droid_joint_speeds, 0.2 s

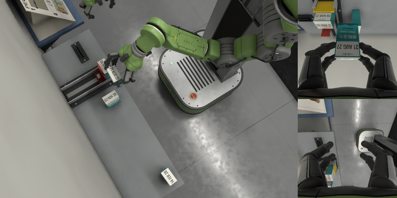R joints 15 -28 89 49 121 147 -74, 446 -297 166, -3 0 -100, -100 0 3, 69, tips 18 -43 147, 18 43 147, -18 43 147, -18 -43 147. L joints -34 -11 42 96 14 -110 -29, 536 -6 216, 66 -2 -75, 3 100 1, 53, tips 18 35 146, 18 -34 146, -18 -34 146, -18 34 146. Torso joints 806. Base. Camera 603 334 1343, -11 -17 -98, -85 52 0

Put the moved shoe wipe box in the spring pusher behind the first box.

[0.00, 0.00, 0.00, 0.00, 0.00, 0.00, 0.00, 0.44, 0.000, 0.000, 0.000, 0.000, 0.000, 0.000, 0.000, 0.000, 0.000, 0.000, 0.000, 0.000, -0.53, 0.40, -0.09, -0.53, -0.39, -0.03, 0.59, 0.70, 0.000, 0.000, 0.000, 0.000, 0.000, 0.000, 0.000, 0.000, 0.000, 0.000, 0.000, 0.000, 0.000, 0.000, 0.000, 0.00]
